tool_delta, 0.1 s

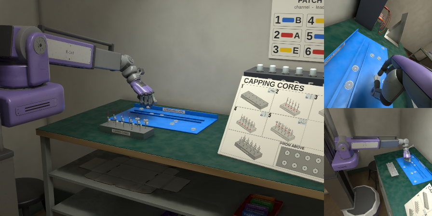R -64 486 1812, 8 100 3, 72 -3 -69, 0, tips 18 33 104, 19 61 105, 7 32 70, -8 29 64, -17 31 57. Base. Camera 1341, 0 26 97, 100 0 0

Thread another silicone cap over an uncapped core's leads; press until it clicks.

R439524477497504518500t500503498i501494497m500500501r500500499l500500501 B500500500
